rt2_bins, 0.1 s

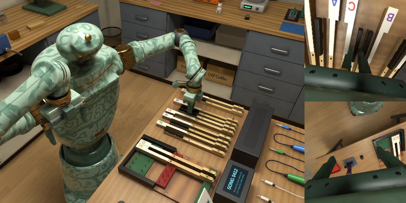R 345 -224 1106, 0 0 -100, 0 100 0, 110. L 454 342 850, 1 -1 -100, -18 98 -1, 17. Base. Camera 903 -477 1707, -49 57 -66, 77 64 -1

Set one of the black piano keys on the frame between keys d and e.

0 128 128 128 128 128 128 0 128 128 125 128 128 128 216 128 128 128
